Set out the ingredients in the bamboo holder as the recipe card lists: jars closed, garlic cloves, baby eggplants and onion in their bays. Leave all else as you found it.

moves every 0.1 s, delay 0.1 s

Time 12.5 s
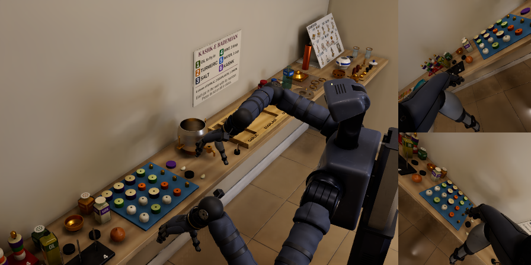C533 R517739579500600500411500545096t515488623i521606624m504606625r487607622l472604602e578700638 L491757491500600500589500455096t515512623i521394624m504394625r487393622l472396602e557762440

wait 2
Ri501500500r500489501l500498501
Ri502500500m501500500r500458494l502476507
Ri502500500m502500500r502437467l506446496
Rm502500500r503449447l507439468
Rr502477457l505461455
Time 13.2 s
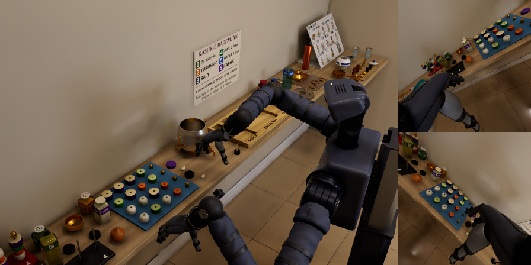C533 R517739579500600500411500545096t515488623i523605624m505606625r488563614l474577609e578700638 L491758491500600500589500455096t515512623i521394624m504394625r487393622l472396602e557762440

Rl501489465
Rr500500496l500500486
Rr500500498l500502495
R500497500r500500498l500501497 L500497500
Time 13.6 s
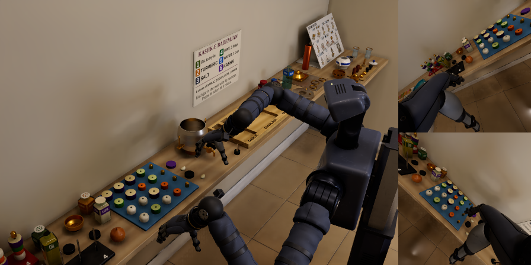C533 R517739579500600500411500545096t515488623i523606624m506606625r490540571l478538563e578700638 L491757491500600500589500455096t515512623i521394624m504394625r487393622l472396602e557762440

R500491500r500500498e500491500 L500491500e500491500
R500483500r500500498l501500498e500483500 L500483500e501483500
R501477500r500500498e500478500 L501477500e500478500
R501474500e501476500 L501474500e498476499
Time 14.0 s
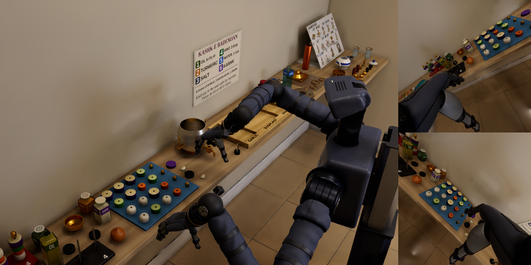C533 R516735579500600500411500545096t515488623i523606624m506606625r490540568l478539560e578696638 L491753490500600500589500455096t515512623i521394624m504394625r487393622l472396602e556758439

R500477500r500501499e501478500 L500477501e499478500
R500479500r500501499e500480500 L500480501e500480500
R500480501e500480500 L500480500e500480500
R500481501e500481500 L500480500e501481500
